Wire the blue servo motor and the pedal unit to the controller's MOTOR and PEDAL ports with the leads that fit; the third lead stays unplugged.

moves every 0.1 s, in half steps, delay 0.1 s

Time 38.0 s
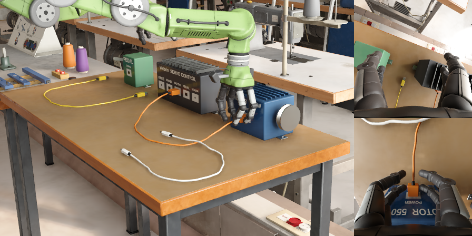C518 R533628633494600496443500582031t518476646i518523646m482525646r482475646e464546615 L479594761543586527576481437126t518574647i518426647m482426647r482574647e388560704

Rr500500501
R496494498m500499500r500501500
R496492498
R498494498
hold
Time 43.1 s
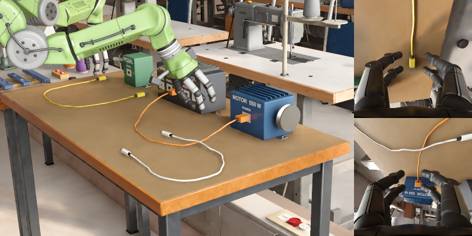C518 R509611619548588509454516587033t518475646i518525646m482526647r482475647e404567599 L413629801493599511446487583044t518530647i518470646m482470646r482530646e383563726

L500498498
hold
hold
L496508498t500497500i500502500m500502500r500498500
R500500498 L494520498502498500500t500495500i500504500m500504500r500496500
L494528498t500495500i500504500m500504500r500496500
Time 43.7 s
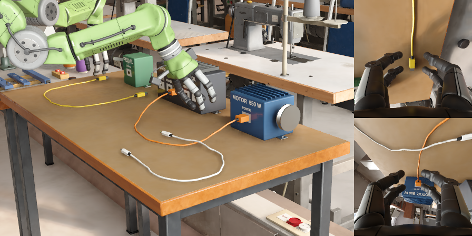C518 R509611619548588509454516587033t518475646i518525646m482526647r482475647e404567599 L413632802493599511445487583040t518527647i518472646m482472646r482528646e383563726

L494532498t500495500i500504500m500504500r500496500
L496528498t500495500i500504500m500504500r500496500
L496518496t500495500i500504500m500504500r500496500
L498506498t500495500i500504500m500504500r500496500
Lt500495500i500504500m500504500r500496500
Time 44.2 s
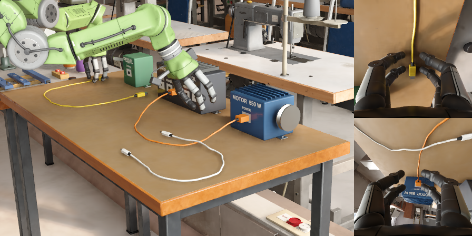C518 R509611619548588509454516587033t518475646i518525646m482526647r482475647e404567599 L412638802493599511445487582026t518519646i518477646m482478646r482523646e383564726

Lt500495500i500504500m500504500r500496500
Lt500495500i500504500m500504500r500496500
Lt500495500i500504500m500504500r500496500
Lt500495500i500504500m500504500r500496500
Lt500495500m500504500r500496500
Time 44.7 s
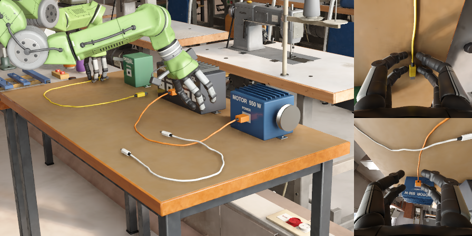C518 R509611619548588509454516587033t518475646i518525646m482526647r482475647e404568599 L412638802493599511445487582012t518512646i518483646m482483646r482517646e383564726

Lt500495500i500504500m500504500r500496500
Lt500495500m500504500r500496500
Lt500496500i500504500m500499500r500501500
Lt500497500i500504501m500499500r500501500
Lt500495500
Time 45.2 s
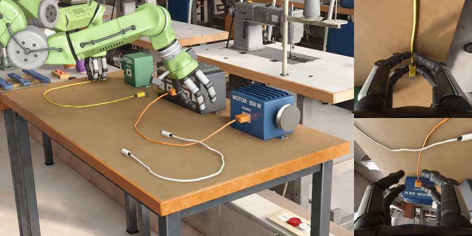C518 R509611619548588509454516587033t518475646i518525646m482526647r482475647e404567599 L412638802493599512445487582001t518505647i518488646m482484647r482516647e383564726

Lt500495500i500504500
Li500506500
hold
Li500507499
Li500509499
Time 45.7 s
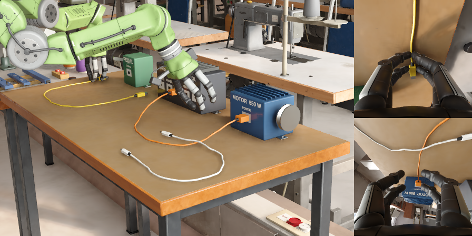C518 R509611618548588509454516587033t518475646i518525646m482526647r482475647e404567599 L412638801493599512445487582000t518503648i518490648m482484647r482516647e383564726

hold
Lt500492496i500511495m500508497r500492497
Lt500482490i500525485m500523490r500477490
Lt500473483i500537474m500534481r500466481
Lt500472481i500540471m500536478r500464478
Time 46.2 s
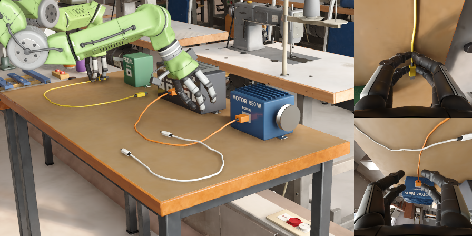C518 R509611619548588509454516587033t518475646i518525646m482526647r482475647e404568599 L412638802493599511445487582000t518502647i518492648m482487646r482513646e383564726

Li500539472
Lm500535479
hold
Lr500466479
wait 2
L498492498
L498480498
L500464498
L500454498
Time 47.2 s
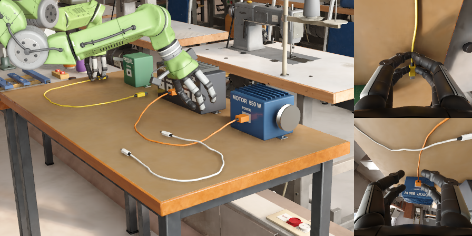C518 R509611619548588509454516587033t518475646i518525646m482526647r482475647e404568599 L412635801493599512445487582000t518502647i518492648m482487646r482512646e382564725

L500460498
L498472498
hold
hold
L500498500
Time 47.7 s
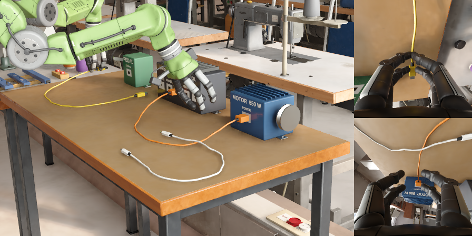C518 R509611618548588509454516587033t518475646i518525646m482526647r482475647e404567599 L412628801493599512445487582000t518502647i518492648m482487646r482512646e382563725

hold
hold
L501492486
L507486474502500498500
L514476455506500496500
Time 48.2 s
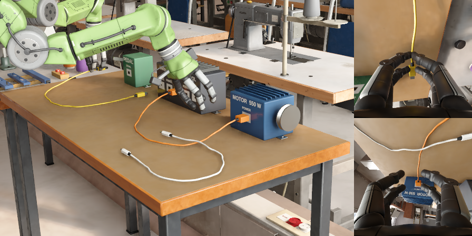C518 R509611619548588509454516587033t518475646i518525646m482526647r482475647e404567599 L413627800494599512445487582000t518502647i518492648m482487646r482512646e382564723

L520470437508502494500
L527470418506502496500
L533478408504502498500
L537494408500502502500
L537508414494500506500
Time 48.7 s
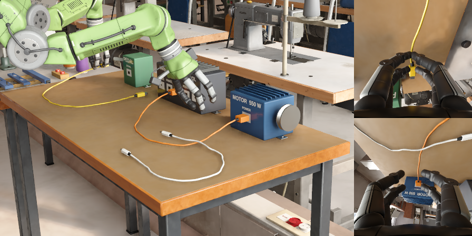C518 R509611618548587509454516587033t518475646i518525646m482526647r482475647e404567599 L420621781497598517446484583000t518502647i518492648m482487646r482512646e377568706

L541516438492500506500
L540520462494500506500
L537518486
L530514504
L521508511498502500500
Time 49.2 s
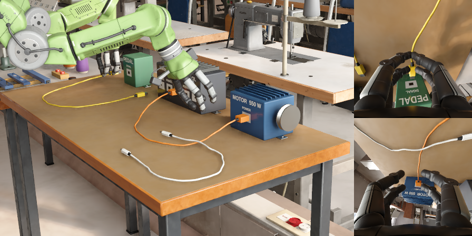C518 R509611619547588509454516587033t518475646i518525646m482526647r482475647e404568599 L430626769492599514447484583000t518502647i518492648m482487646r482512646e382568706

L512504507
L506502502500500498500
hold
hold
hold
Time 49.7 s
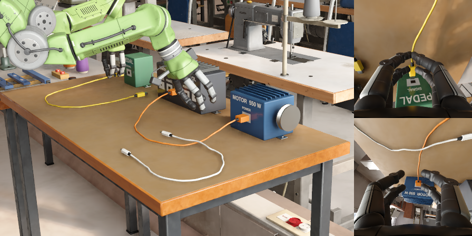C518 R509611618548588509454516587033t518475646i518525646m482526647r482475647e404567599 L433627771492599513447485583000t518502647i518492648m482487646r482512646e383568708

L498498500
hold
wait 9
L502498502
L504500504
L508500506502500500500
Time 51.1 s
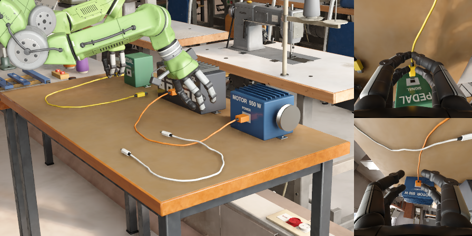C518 R509611618548588509454516587033t518475646i518525646m482526647r482475647e404567599 L434627771492599513447485583000t518501647i518492648m482487646r482512646e384567709

L508502508
L510500507
L510498507
L508498506
L504498504
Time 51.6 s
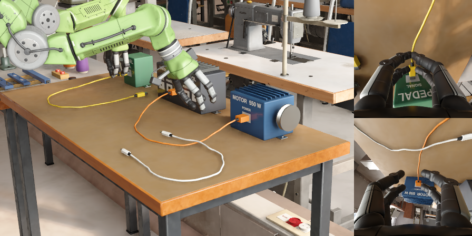C518 R509611618548588509454516587033t518475646i518525646m482526647r482475647e404567599 L436627773492599514447484583000t518502647i518492648m482487646r482512646e386567711

hold
L502498502
hold
hold
L504498504
L508498506
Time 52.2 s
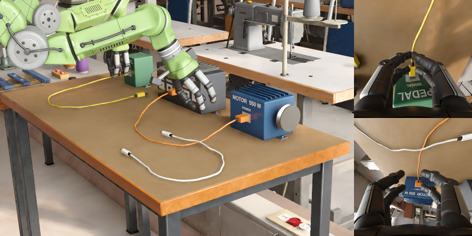C518 R509611618548588509454516587033t518475646i518525646m482526647r482475647e405568599 L437627774492599514447484583000t519501647i518492648m482487646r482512646e387566711

L512498507
L515496509
L517494511
L517496513
L513498509
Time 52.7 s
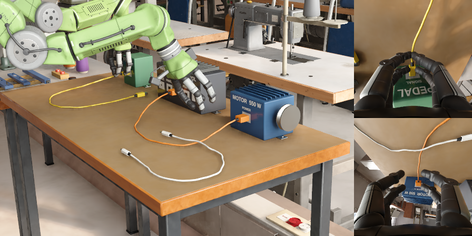C518 R509611618548587509454516587033t518475646i518525646m482526647r482475647e404568599 L439627775492599513447484583000t519501647i518492648m482487645r482512645e389566713

L510496507
L506498506
L502498502
L498500500
L496500498
L496500496
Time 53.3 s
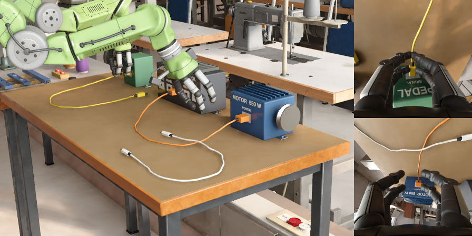C518 R509611618548587509454516587033t518475646i518525646m482526647r482475647e404568599 L439627775492599514447484583000t519501647i518492648m482487645r482512646e388566712

hold
hold
L498500498t500476485i500536476m500532482r500469482
Lt500492493i500518488m500518492r500483492
L500500500t500511499i500497497m500500499r500501499
Lt500515500i500488499m500493501r500507501
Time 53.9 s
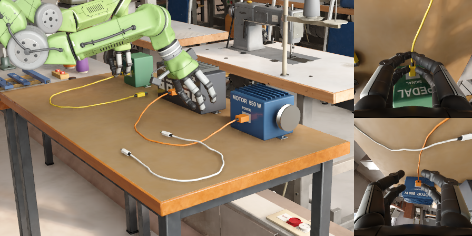C518 R509611618548588509454516587033t518475646i518525646m482526647r482475647e404567599 L438627775492599514447484583000t519503646i518492647m482487646r482513646e388566712

L500496498t500516501m500492501r500507501
L502494498t500510501m500492501r500507501
L502494498m500497500r500503500
hold
Lm500501500r500499500
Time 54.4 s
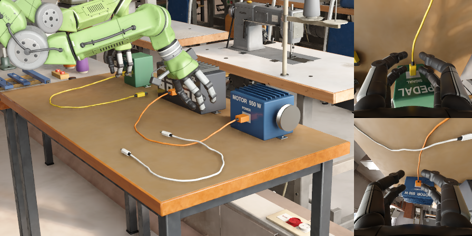C518 R509611618548588509454516587033t518475646i518525646m482526647r482475647e404568599 L439627774492599514447484583024t519520647i518480647m482479646r482521646e388566712

L498498498
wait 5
L494492498t500506500i500494500m500495500r500505500
L492484494t500510500i500490500m500490500r500510500
L495472484m500491500
L500464472502500496500
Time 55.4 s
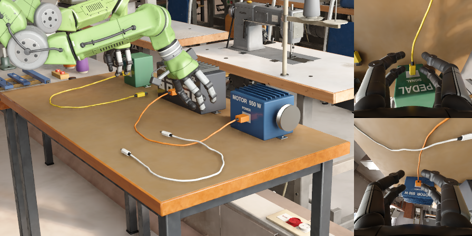C518 R509611619548588509454516587033t518475646i518525646m482526647r482475647e404567599 L438623773493599514447484583040t519528647i518472647m482472647r482528647e387566711

L509464451502500492500
L522470433502500492500
L535484418502498494500
L545502407498498496500e496500470
L547524409494498502500
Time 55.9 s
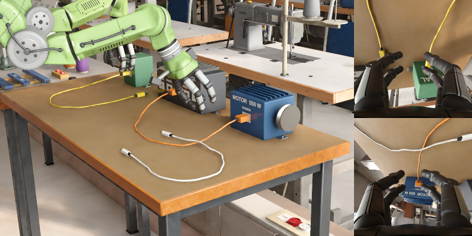C518 R509611618548588509454516587033t518475646i518525646m482526647r482475647e404567599 L446618754498599516445486583043t519530647i518470647m482470647r482530647e383567702

L544540419494498506500
L535544438494500506500
L524540457494500504500
L511530475
L501520490498500500500
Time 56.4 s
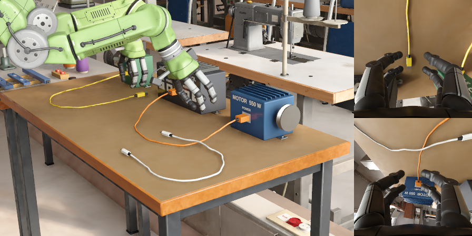C518 R509611618547588509454516587033t518475646i518525646m482526647r482475647e404567599 L454628739493599512445486583043t519530647i518470647m482470647r482530647e388568700

hold
L498502500
hold
hold
hold
L498508500t500495500i500505500m500505500r500495500
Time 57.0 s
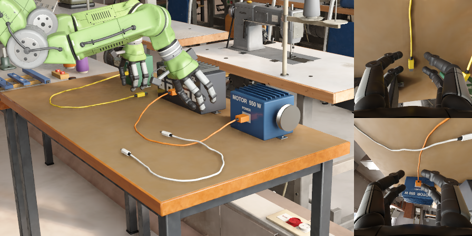C518 R509611618547588509454516587033t518475646i518525646m482526647r482475647e404567599 L454630739493599511445487583043t519530647i518470647m482470647r482530647e388568700

L498520498
L498530498t500495500i500505500m500505500r500495500
L498534500500498500500t500495500i500505500m500505500r500495500
L498528500t500495500i500505500m500505500r500495500
L498518500t500495500i500505500m500505500r500495500
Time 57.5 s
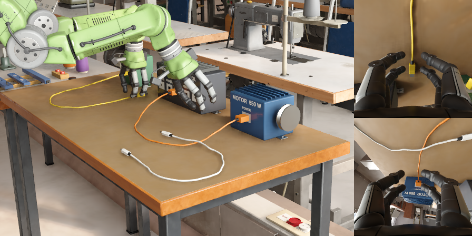C518 R509611618548588509454516587033t518475646i518525646m482526647r482475647e404567599 L454637739492599511445487582028t519522647i518477647m482477646r482523647e389569700

L498508500t500495500i500505500m500505500r500495500
L498502500t500495500i500505500m500505500r500495500
Lt500495500i500505500m500504500r500495500
Lt500495500i500505500m500504500r500495500
Lt500495500i500505500m500504500r500495500
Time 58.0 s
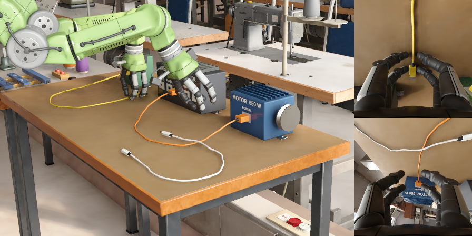C518 R509611618548588509454516587033t518475646i518525646m482526647r482475647e404567599 L454638739493599511445487582013t519514647i518485646m482484646r482516647e389570700

Lt500495500i500504500m500504500r500495500
Lt500495500i500505500m500499500r500499500
Lt500495500i500505500m500499500r500500499
Lt500495500i500505500r500500499
Lt500496500i500505500
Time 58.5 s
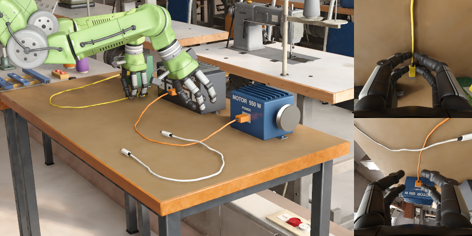C518 R509611618548588509454516587033t518475646i518525646m482526647r482475647e404567599 L454638739493599511445487582000t519507647i518491647m482484646r482515647e388570700

Lt500494500i500505500
Lt500494499i500506499
Li500507499
Lt500492496i500510496m500507498r500492498
Lt500482490i500524486m500522490r500478490
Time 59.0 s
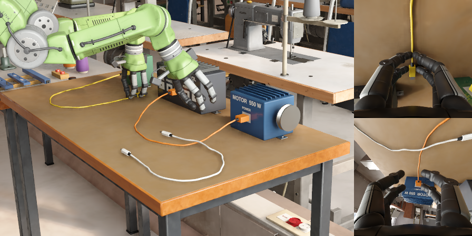C518 R509611618548588509454516587033t518475646i518525646m482526647r482475647e404567599 L454638739493599511445487582000t519505648i518492648m482484646r482514646e389570700

Lt500473483i500536475m500534481r500467481
Lt500472482i500538472m500536478r500465478
Li500538473
hold
hold
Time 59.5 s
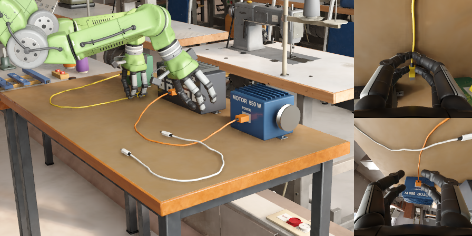C518 R509611618548588509454516587033t518475646i518525646m482526647r482475647e404567599 L454638739493599511445487582000t519503647i518493647m482486646r482511645e388570700

L498490500
L498480498
L500466500
L498458498
L498460498
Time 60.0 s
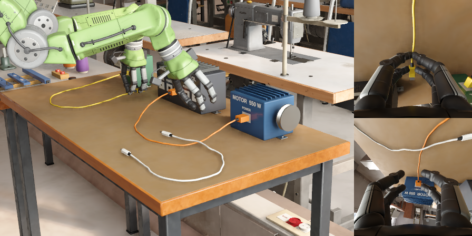C518 R509611618547588509454516587033t518475646i518525646m482526647r482475647e404567599 L454632739493599511445487582000t519503647i518493647m482486646r482511645e388569700

L498474500
L498488500
hold
hold
hold
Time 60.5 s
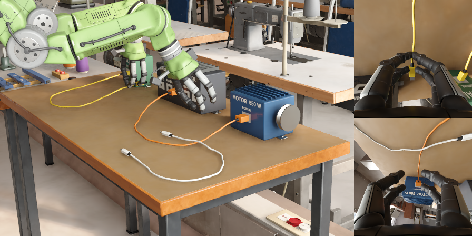C518 R509611618547588509454516587033t518475646i518525646m482526647r482475647e404567599 L454628739493599511445487582000t519503647i518493647m482486646r482511645e388568700

L501494490500500496500
L507486478500502492500
L516476457499502488500
L523468439499502482500
L530458424499502478500
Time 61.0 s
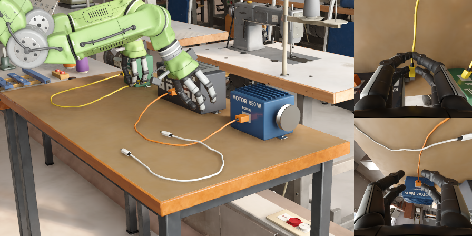C518 R509611618548588509454516587033t518475646i518525646m482526647r482475647e404567599 L457624731502599511445492583000t519503647i518493647m482486646r482511645e384569697

L535456414497502478500
L537466408495502484500
L539478406494502492500
L545494405494502504500
L547508405493502516500
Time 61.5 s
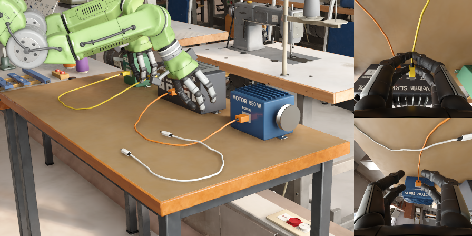C518 R509611618548587509454516587033t518475646i518525646m482526647r482475647e404567599 L468617706512599508446500584000t519503647i518493647m482486646r482511645e386569692

L545516415491502521500
L544520429491502519500
L539524454493502514500
L537526478496500508500
L530526500498500502500
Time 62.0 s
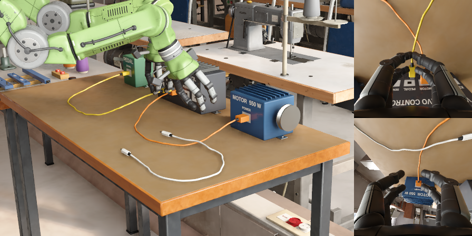C518 R509611618547588509454516587033t518475646i518525646m482526647r482475647e404567599 L480623690496600503447495585000t519503647i518493647m482486646r482511645e405563689

L525524513498500500500
L517518515
L511510511
hold
hold
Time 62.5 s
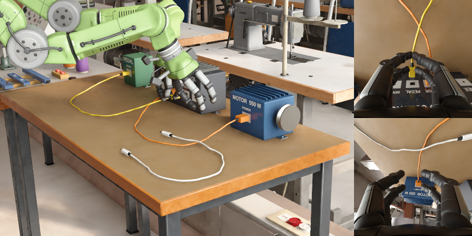C518 R509611618547588509454516587033t518475646i518525646m482526647r482475647e404567599 L485627692495600502447496585000t519503647i518493647m482486646r482511645e410561690

hold
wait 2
R498498500
L498500502
hold
L498498502
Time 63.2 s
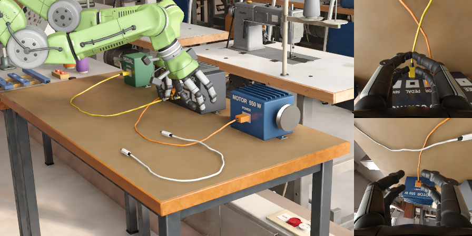C518 R509611618547588509454516587033t518475646i518525646m482526647r482475647e404567599 L485627692495600502447496585000t519503647i518493647m482486646r482511645e410562690

hold
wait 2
L500500502
L504500506
L508498508500500498500
L511498509
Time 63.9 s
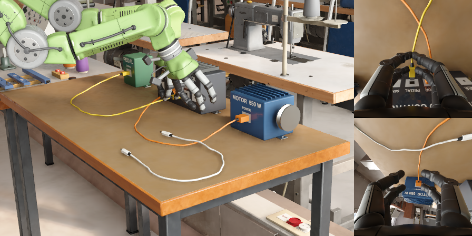C518 R509611618547588509454516587033t518475646i518525646m482526647r482475647e404567599 L486627693496600502447496585000t519503647i518493647m482486646r482511645e411561690

L511498509
L510498507
L506500506
L504498506
hold
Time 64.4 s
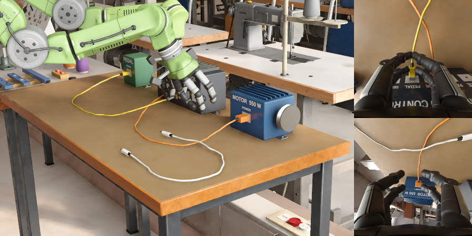C518 R509611618548588509454516587033t518475646i518525646m482526647r482475647e404567599 L488628695496600502447496585000t519503647i518493647m482486646r482511645e414560691

hold
hold
L504498504
L508496508
L513496511
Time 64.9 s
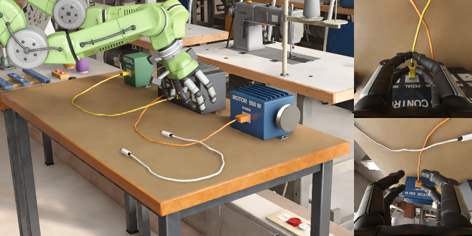C518 R509611618548588509454516587033t518475646i518525646m482526647r482475647e404567599 L489627695496600502447496585000t519503647i518493647m482486646r482511645e415559691

L515496511
L517494513
L517494513
hold
hold
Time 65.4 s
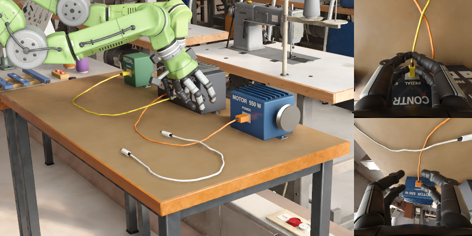C518 R509611618548587509454516587033t518475646i518525646m482526647r482475647e404567599 L491628696495600501447496585000t519503647i518493647m482486646r482511645e417557692

L506496506
L502496504
L498498500
L494498498
hold
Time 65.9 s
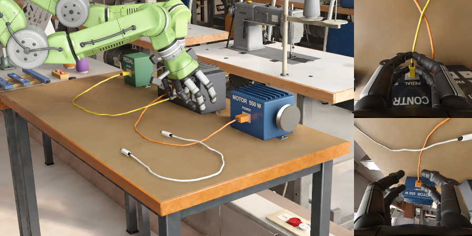C518 R510611618547588509454516587033t518475646i518525646m482526647r482475647e404567599 L490628696496600502447496585000t519503647i518493647m482486646r482511645e416558692

hold
hold
hold
Lt500473483m500535480r500467480
L498498500t500483488i500527482m500527486r500475486
Lt500502496i500506494m500509496r500493496
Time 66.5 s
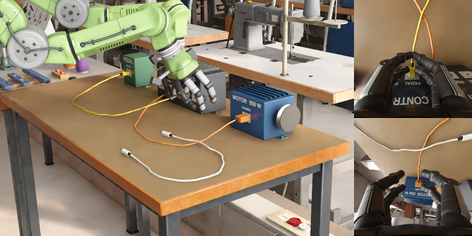C518 R509611618547588509454516587033t518475646i518525646m482526647r482475647e404567599 L490627696496600502447496585000t519503647i518493647m482486646r482511645e416559692

Lt500515500i500489499m500496501r500507501
L498496502t500517501i500485501m500494501r500509502
L498494502i500485502m500494501r500509502
Lt500505500i500493501r500505501
Lm500499500r500501500
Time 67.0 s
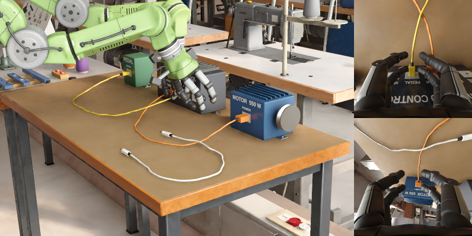C518 R509611618547588509454516587033t518475646i518525646m482526647r482475647e404567599 L490627696496600502447497585025t519521647i518480647m482480647r482521647e416558692

hold
hold
L496490498t500506500i500494500m500494500r500505500
L492482496t500512500i500488500m500489500r500511500
L481472491500502496500t500516500i500484500m500484500r500516500
L471464484499504488500t500512500i500487500m500487500r500513500
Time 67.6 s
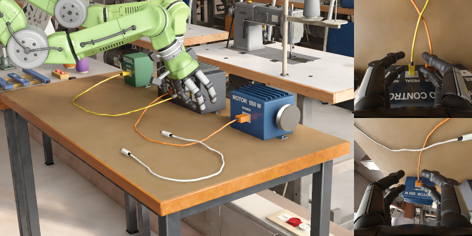C518 R509611618547588509454516587033t518475646i518525646m482526647r482475647e404567599 L489623695498600502447497585045t519531646i518470647m482470647r482530647e413559691

L457460476499506478500
L444462471498508470500
L434466466498508462500
L432470462498510456500
L436476464498510458500
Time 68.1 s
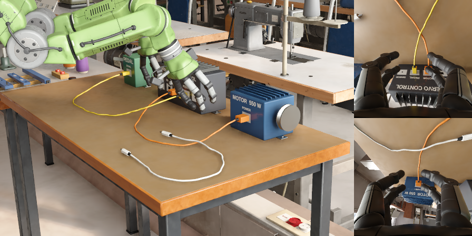C518 R509611618547588509454516587033t518475646i518525646m482526647r482475647e404567599 L475614687528596500455513589059t519538646i518463647m482462647r482537647e383571689

L446480469500508464500
L463486478501506474500r500501500
L475490485499504482500
hold
hold
